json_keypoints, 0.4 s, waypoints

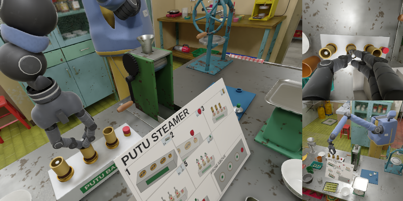R 161 -1043 173, 2 8 -100, 63 77 8, 0, tips 0 -12 177, 15 13 179, -15 5 176. Base. Camera 470 -1295 529, -23 77 -59, 97 20 -11
{"arm": {"points": [158.3, -1052.4, 293.0, 154.8, -1050.3, 172.6, 167.4, -1034.9, 174.2], "thumb": [0.0, -12.0, 177.0], "index": [15.2, 13.2, 178.8], "middle": [-15.2, 5.3, 176.0]}, "base": [0.0, 0.0, 0.000]}

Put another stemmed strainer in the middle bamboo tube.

{"arm": {"points": [158.3, -1052.6, 292.9, 152.1, -1053.7, 172.3, 170.1, -1031.8, 174.5], "thumb": [0.0, -17.2, 175.8], "index": [15.2, 18.9, 178.1], "middle": [-15.2, 11.0, 176.0]}}
